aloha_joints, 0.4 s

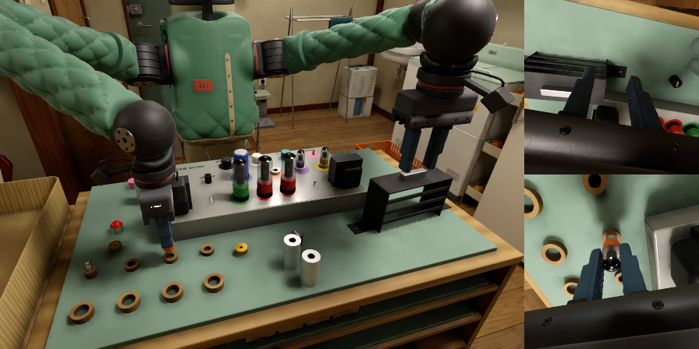R joints 121 35 -126 97 -67 70 -40, 827 -184 70, 1 0 -100, -100 0 -1, 19. L joints 113 37 -105 79 108 -92 40, 908 245 209, 0 0 -100, 0 -100 0, 36. Torso joints 489. Base. Camera 1303 -129 470, -83 22 -51, 25 97 0
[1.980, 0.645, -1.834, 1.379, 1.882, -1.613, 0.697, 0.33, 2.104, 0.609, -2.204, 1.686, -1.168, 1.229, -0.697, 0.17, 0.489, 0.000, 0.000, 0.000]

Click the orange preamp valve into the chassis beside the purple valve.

[1.979, 0.645, -1.834, 1.379, 1.882, -1.612, 0.697, 0.33, 2.184, 0.598, -2.164, 1.683, -1.100, 1.314, -0.693, 0.08, 0.489, 0.000, 0.000, 0.000]
